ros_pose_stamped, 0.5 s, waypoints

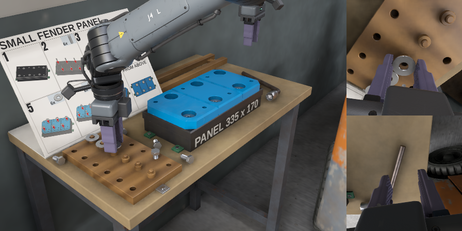R 289 -262 112, 0 0 -100, 17 -99 0, 40. L 246 384 33, 0 0 -100, -50 86 0, 33. Base. Camera -362 831 511, 60 -64 -48, -74 -68 -1
right_pose: {position: {x: 0.2888, y: -0.2617, z: 0.1121}, orientation: {x: -0.996, y: -0.086, z: -0.001, w: 0.000}}
right_gripper: {position: 0.0398}
left_pose: {position: {x: 0.2456, y: 0.3841, z: 0.0331}, orientation: {x: -0.261, y: 0.965, z: -0.002, w: 0.001}}
left_gripper: {position: 0.0331}
base: {forward: 0.0000, left: 0.0000, turn_left: 0.000}

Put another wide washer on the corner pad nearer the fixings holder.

right_pose: {position: {x: 0.2888, y: -0.2612, z: 0.1121}, orientation: {x: -0.996, y: -0.086, z: -0.001, w: 0.000}}
left_pose: {position: {x: 0.2525, y: 0.3079, z: 0.0887}, orientation: {x: -0.430, y: 0.903, z: 0.000, w: -0.001}}
left_gripper: {position: 0.0306}
base: {forward: 0.0000, left: 0.0002, turn_left: 0.000}
